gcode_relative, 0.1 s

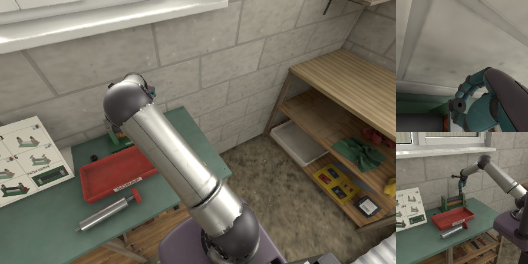R 748 13 160, -1 0 -100, 90 -44 -1, 20, tips 16 30 124, 23 64 125, 7 65 124, -10 40 61, -21 40 56. Base. Camera 9 119 803, 55 -30 -78, -47 -88 0

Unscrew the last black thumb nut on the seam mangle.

G91 G1 X0.1 Y0.4 Z-0.1 A0.0 B-0.2 C8.9 S4.4
M100 (thumb) -0.8 -1.7 2.1
M100 (little) -0.3 0.1 -1.4
